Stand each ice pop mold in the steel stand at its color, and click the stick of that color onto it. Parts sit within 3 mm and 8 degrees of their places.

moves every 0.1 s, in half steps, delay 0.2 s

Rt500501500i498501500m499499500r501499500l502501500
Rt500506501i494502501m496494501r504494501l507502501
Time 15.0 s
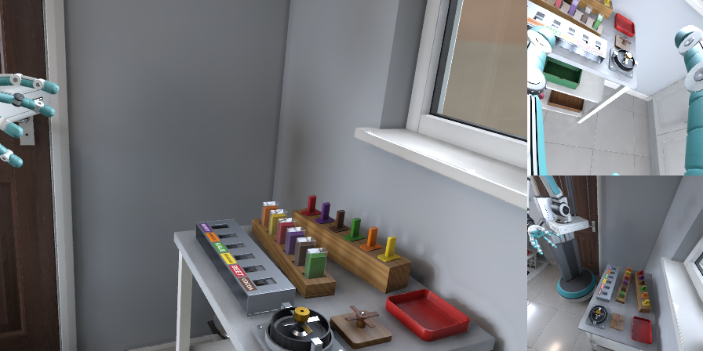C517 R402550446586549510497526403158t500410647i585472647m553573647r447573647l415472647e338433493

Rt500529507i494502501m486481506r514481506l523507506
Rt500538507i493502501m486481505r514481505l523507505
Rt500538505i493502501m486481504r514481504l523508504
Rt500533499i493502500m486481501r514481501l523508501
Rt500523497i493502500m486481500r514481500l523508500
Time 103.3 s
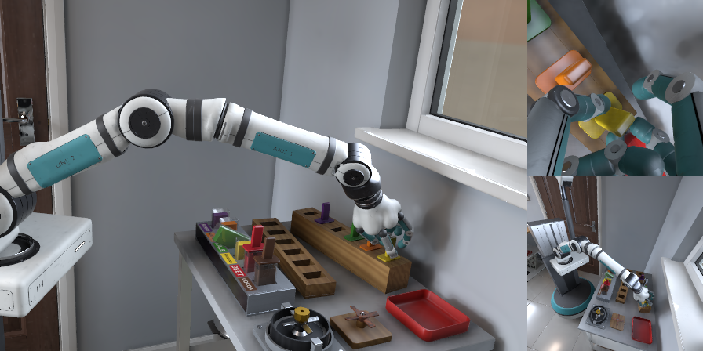C517 R579612501551580533554500416028t500479646i537488647m514518646r487518647l520507593e446545478

Rt500505501m497497500r502497500
hold
Rt500505501r502497500
Rt500506500m498496500r502497500
Rt500506499m498496500r502497500
Rm498496500r502497500
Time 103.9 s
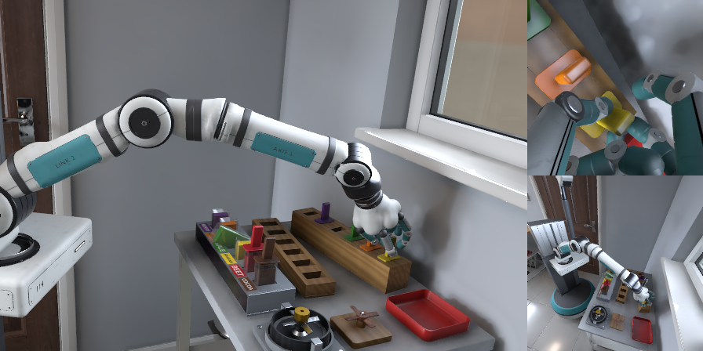C517 R579612501550580533554500416020t500484647i537488647m511516646r489515647l520507593e446545478

Rm497497500r502497500
Rt500502500m497497500r503496500
Rt500504500m497497500
Rt500505499m497497500r503495499
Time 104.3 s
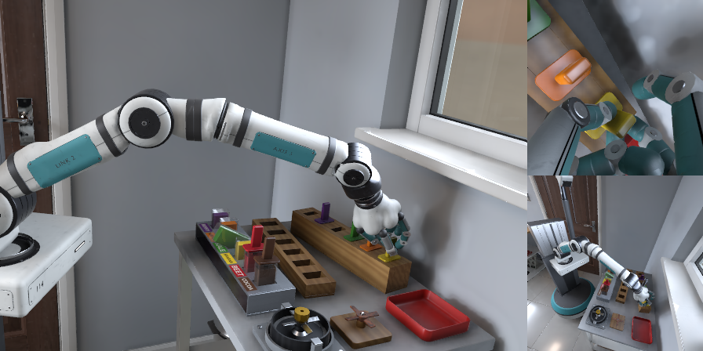C517 R579612501551580533554500416012t500488647i537488647m509513647r491513647l520507593e446545478

Rt500506498m497496499r504494497
Rt500507496m497494498r504493496
R498496500t500507495m497493496
R498484500
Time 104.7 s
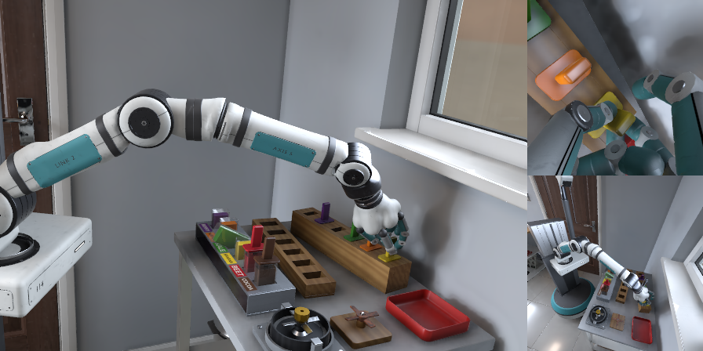C517 R579612501551580533554500416009t500489648i537488647m508511648r492511648l520507593e446545478

R498466500
R496436498
R496410498
R492396497
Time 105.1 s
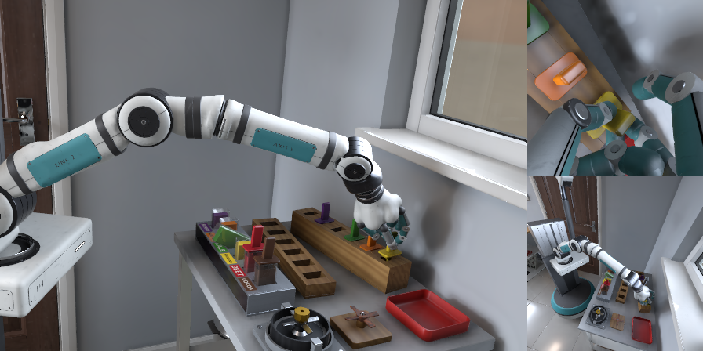C517 R579605501551580533554500416009t500489647i537488647m508510648r492511648l520507593e445544478

R480398498
R452416496498502502500
R422440496498506502500
R402466496500508502500
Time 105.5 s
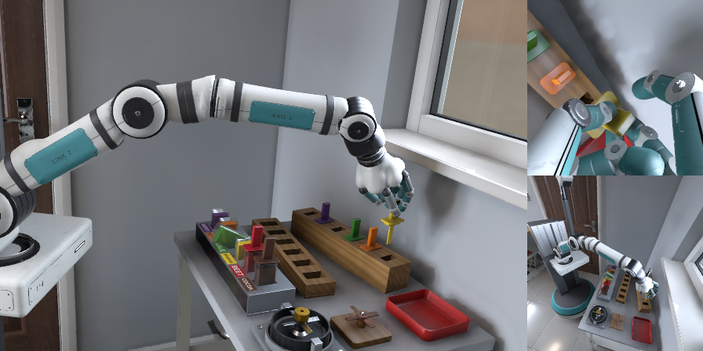C517 R574586501550580532554500416009t500489647i537488647m508510648r492511648l520507593e440537478

R394486495500506502500
R392498495498506504500
R390502495498506504500
R388504495500508504500
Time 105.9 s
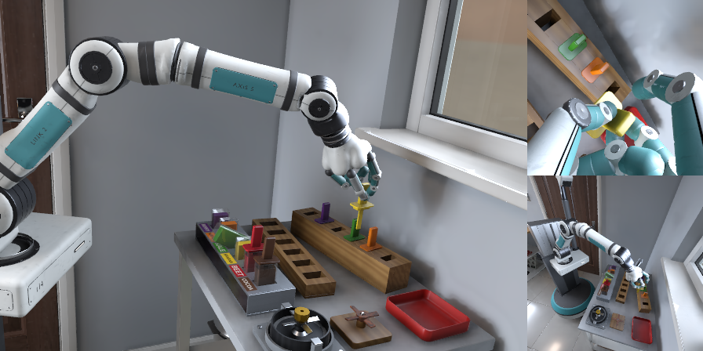C517 R553581500551581528549500413009t500489647i537488647m508510648r492510648l520507593e419519478

R388504495500508504500
R388504495498506504500
R388504495498506504500
R388504495500508504500
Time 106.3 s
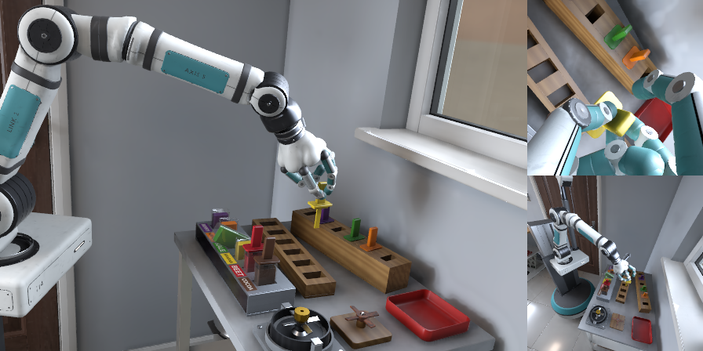C517 R530582499551582525544500410009t500489647i537488647m508510648r492510648l520507593e398509477

R390504495500508504500
R394508495500506504500
R402512496498506504500
R428518496
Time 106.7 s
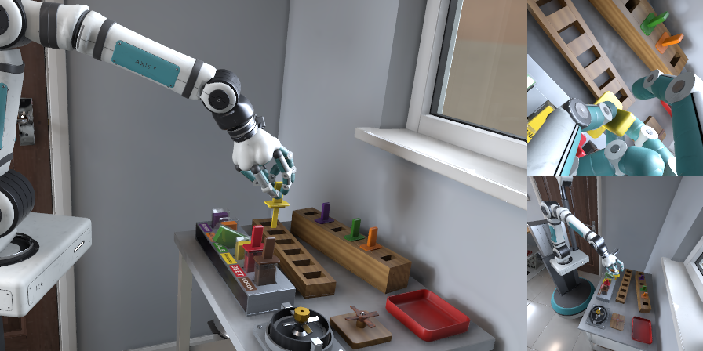C517 R504584498551583521539500408009t500489647i537488647m508510648r492510648l520507593e376505476

R460520497500502502500
R486516497
R496506498
hold
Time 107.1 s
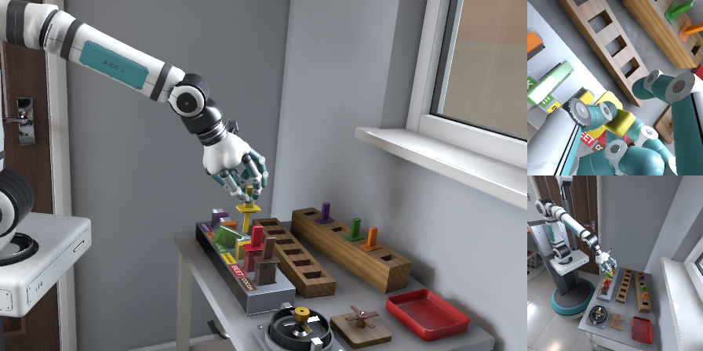C517 R496588498551584520537500407009t500489647i537488647m508510648r492510648l520507593e368505475

hold
R498500498500500502500
R498506498
R500520498
R500536498
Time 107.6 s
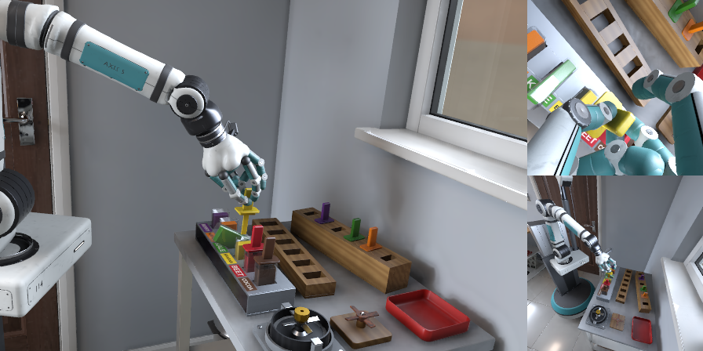C517 R496589498550584520537500407009t500489647i537488647m508510648r492510648l520507593e368505475

R498548498
R498552498
R498544498
R498534498
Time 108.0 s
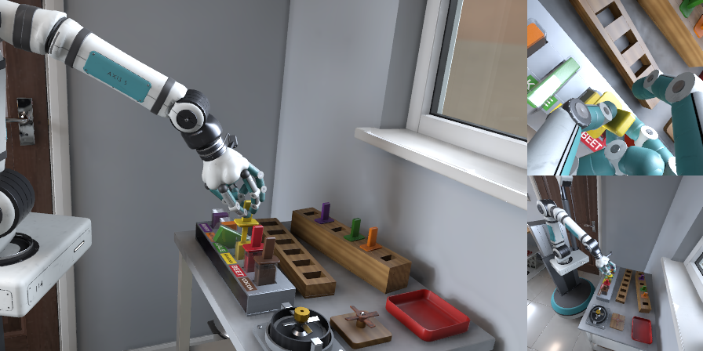C517 R496598498550584520537500407009t500489647i537488647m508510648r492510648l520507593e372505476

R500518498
R502508500
R500504500500500496500
R496504498503500492500
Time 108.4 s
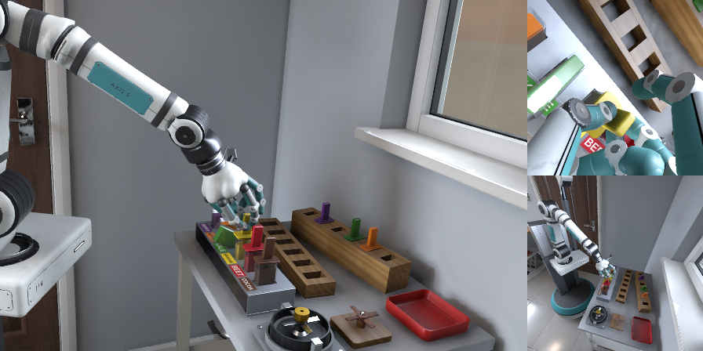C517 R496603498550584520537500407009t500489647i537488647m508510648r492510648l520507593e375505476

R492506495505500490500
R494506496505500492500t500502499m499499499r500499499
R496504496502500494500t500503499
Rt500504498m499500499
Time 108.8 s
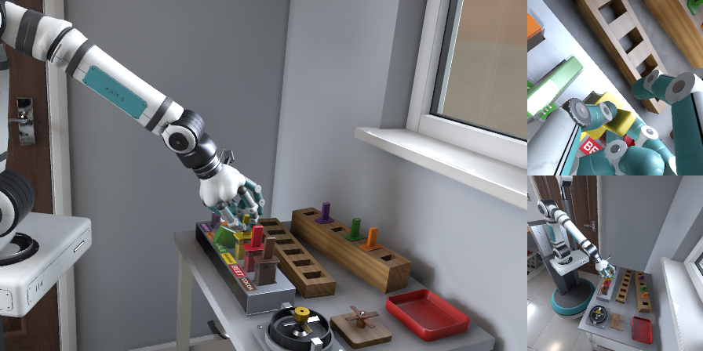C517 R496604498555581522537500407009t500489647i537488647m508510648r493511647l520507593e373505476

R498502498t500506497m498499498r500497498
Rt500507497r500496498
Rt500496499m502504500r497503500
hold
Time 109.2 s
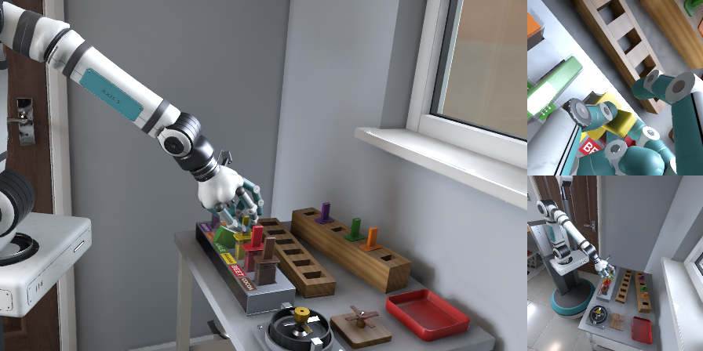C517 R496604498556580522537500407010t500490647i537488647m508512647r492512647l520507593e372505476

Rm503503500r497503500
Rt500494500m504504501r497503500
Rt500493501m503503500r497504500
hold
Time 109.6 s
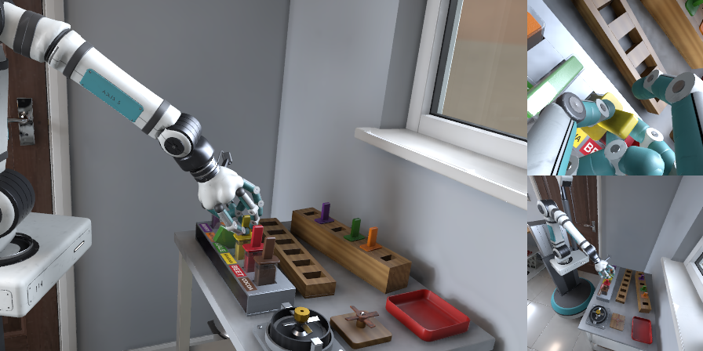C517 R496605498556580522537500407019t500485646i537488647m511516647r489515647l520507593e372505476

Rt500497500
hold
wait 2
R498484498
R498464498
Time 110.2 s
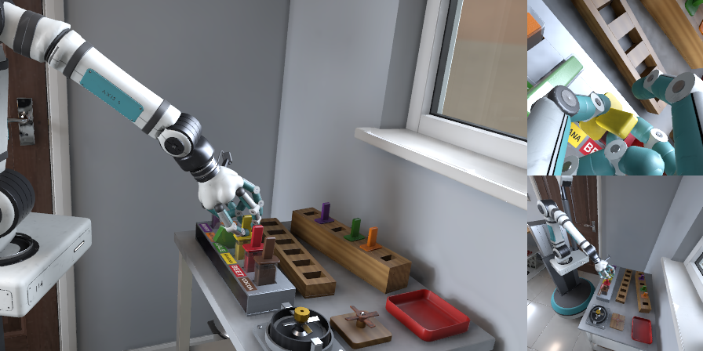C517 R496605498556580522537500407027t500479646i537488647m512518647r487518647l520507593e372505476

R502436500
R512422503500498500500
R547440518500496500500
R582474533500494502500
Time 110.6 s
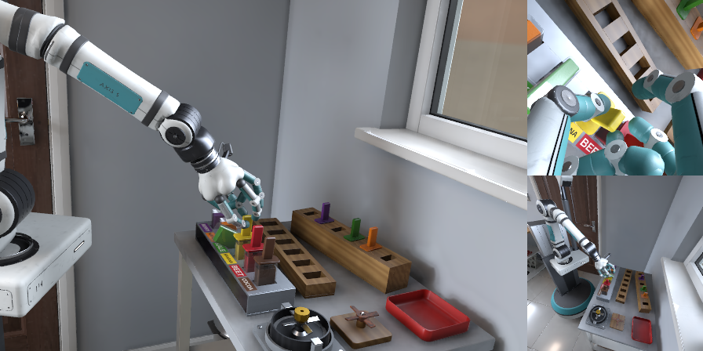C517 R496595498556580522537500407027t500479646i537488647m513518647r487518647l520507593e368505475

R603500541500492502500
R605506541500490500500
R601508540500492498500
R599508540502492498500
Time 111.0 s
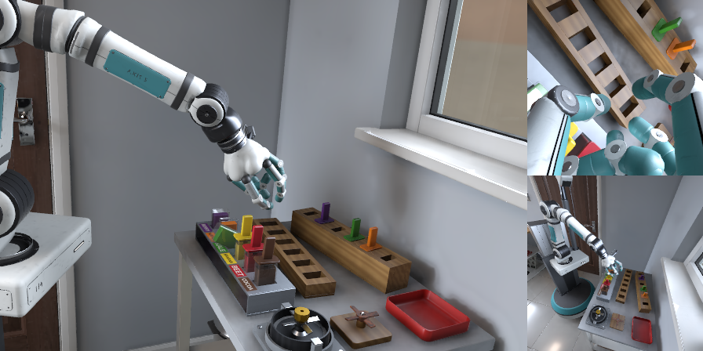C517 R514590505553581525542500409027t500479646i537488647m513518647r487518647l520507593e388506478

R601510540502492498500
R601512540500492498500
R601512540500492498500
R599512540500492498500
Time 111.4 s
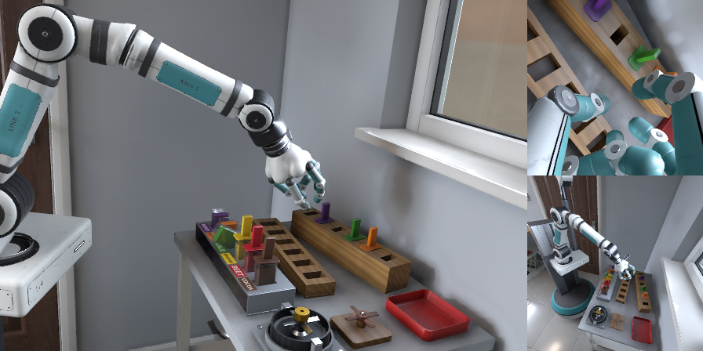C517 R536593515552581528547500412027t500479646i537488647m513518647r487518647l520507593e409514482

R595516538502492498500
R586520533502492498500
R558520523500494498500
R529518512
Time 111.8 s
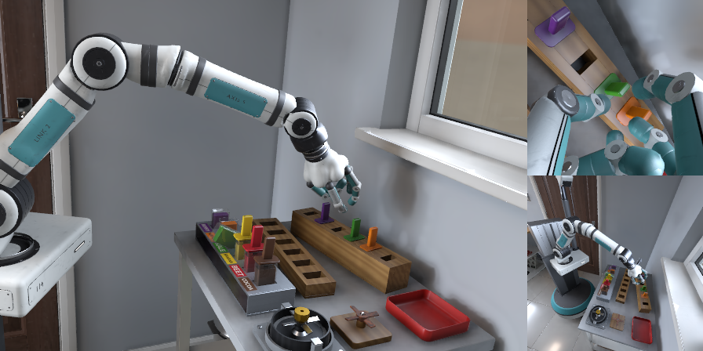C517 R557597523550581531552500415027t500479646i537488647m513518647r487518647l520507593e429527486

R510508503
hold
hold
hold
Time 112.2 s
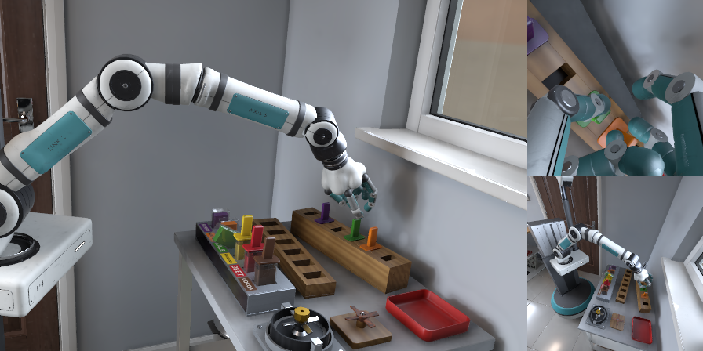C517 R563600526550581532554500416027t500479646i537488647m513518647r487518647l520507593e433531487

R496506498
R494518498
R494536498
R496546498
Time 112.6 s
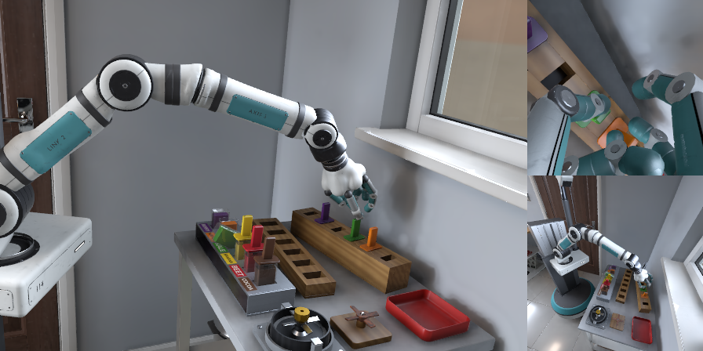C517 R563602526550581532554500416027t500479646i537488647m513518647r487518647l520507593e433531487

R498544498
R498532498
R498516498
hold
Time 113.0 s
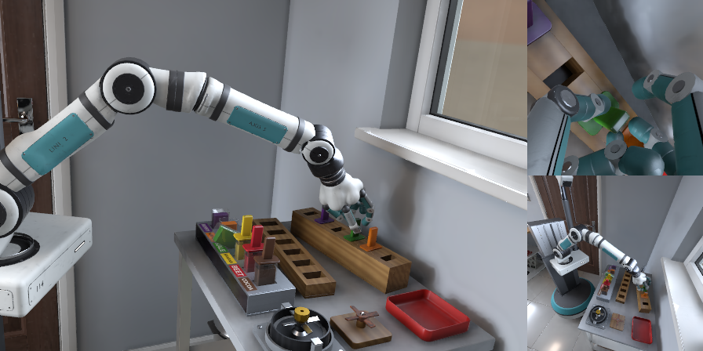C517 R563611526550581532554500416027t500479646i537488647m513518647r487518647l520507593e435532487

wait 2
Rt500505501m498496500r502497500
hold
Rt500505501r503497500
Rt500506500m498497500r503497500
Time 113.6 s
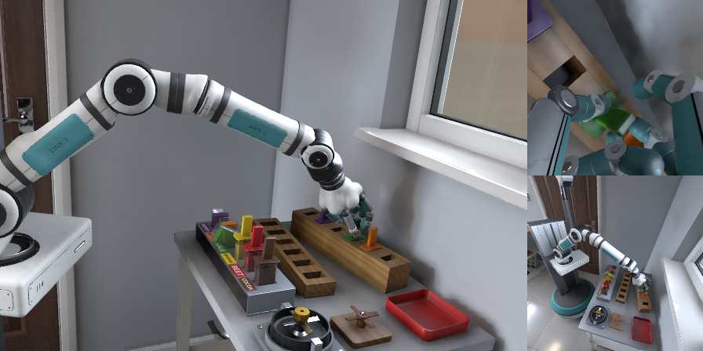C517 R563612526550581532554500416024t500481647i537488647m512517647r488517647l520507593e435533487

Rt500506499m497497500r502497500
Rm497497500r502496500
Rm497496499r502496500
Rt500502500r503496499
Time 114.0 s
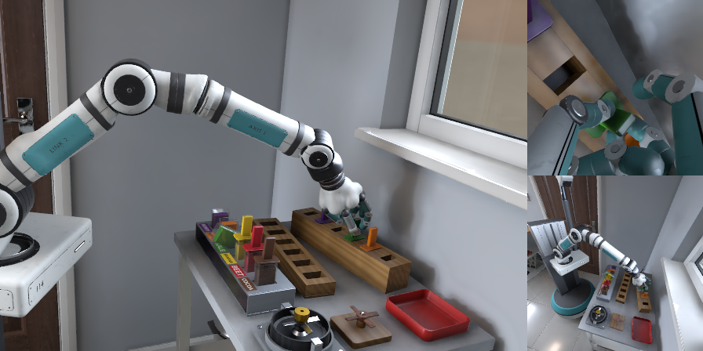C517 R563612526550581532554500416014t500488647i537488647m509513648r490514647l520507593e435533487

Rt500504500m496494498r503495499
Rt500505499m496494497r504494498
Rt500507497m496493496r505494497
Rt500508495
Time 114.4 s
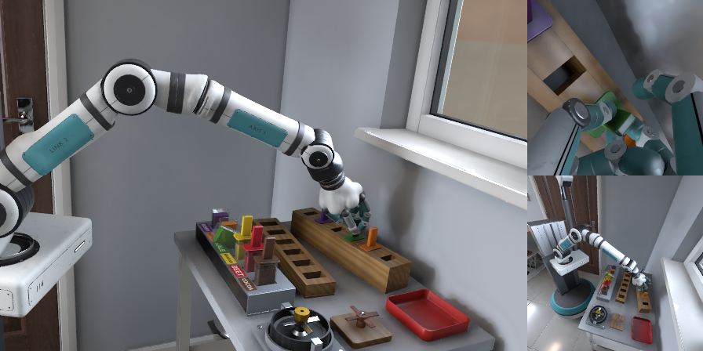C517 R563612526550581532554500416010t500489648i537488647m508511648r492511648l520507593e435533487

R498496500t500508494r503496497
R498482500t500506495r502497498
R498464498
R498434498
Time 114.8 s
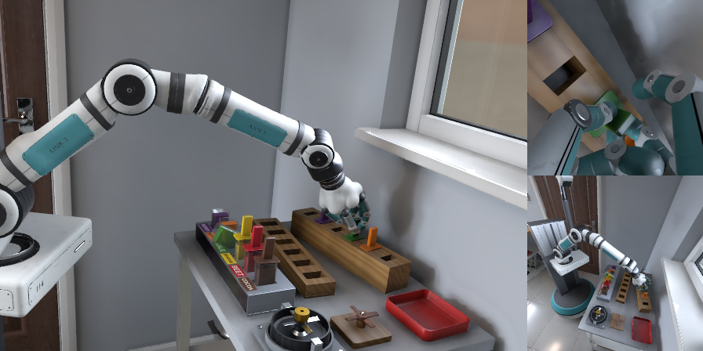C517 R563611526550581532554500416009t500489647i537488647m508510647r492511648l520507593e435532487

R496408498
R490392497
R476394494
R445418487500502502500
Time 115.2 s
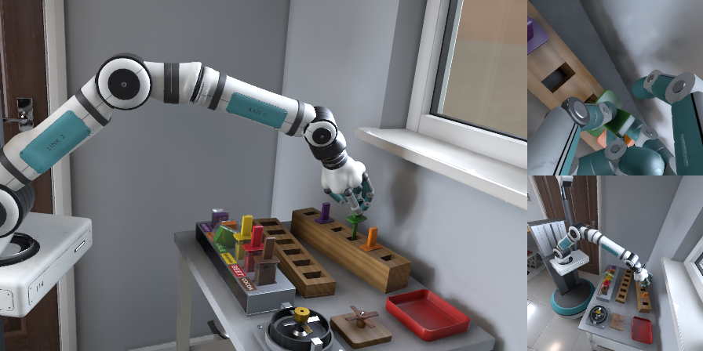C517 R562594526550581532554500416009t500489647i537488647m508510647r492511648l520507593e431529487

R413446483500506502500
R393472479500506502500
R390488477498506502500
R390500477498508504500
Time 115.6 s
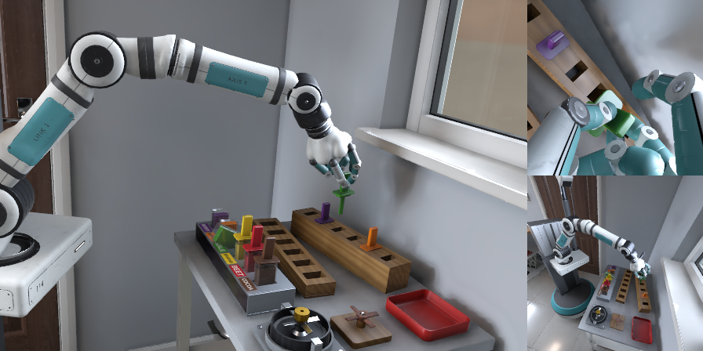C517 R546581523550581530551500414009t500489647i537488647m508510647r492511648l520507593e415517484

R387504479498508504500
R387506479498506504500
R388504477498506504500
R388504477498506504500
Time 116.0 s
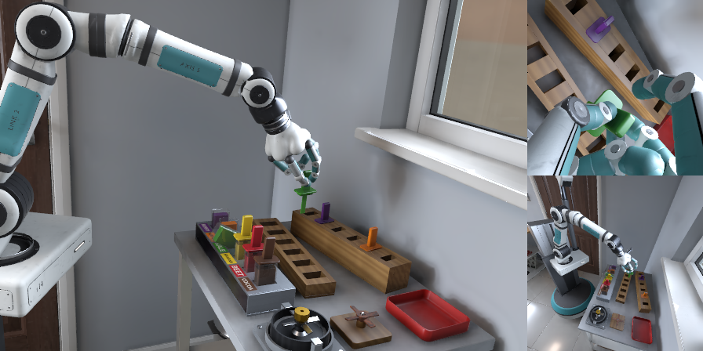C517 R523582518551582526547499412009t500489647i537488647m508510647r492511648l520507593e394508480

R390506477498506504500
R393510479498506506500
R403514480500506504500
R433518486500504504500
